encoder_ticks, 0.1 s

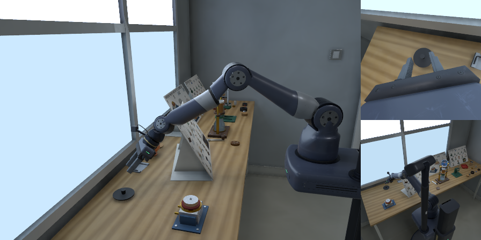R joints -13 69 49 31 23 139, 787 218 905, 59 34 -73, 50 -86 0, 44. Torso joints 545. Base. Camera 293 1095 1420, 28 -91 -31, -96 -28 -4
1896,2836,2609,2398,2306,3625,44,545,0,0,2048

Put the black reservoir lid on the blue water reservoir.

1888,2884,2580,2414,2280,3614,44,545,0,0,2048
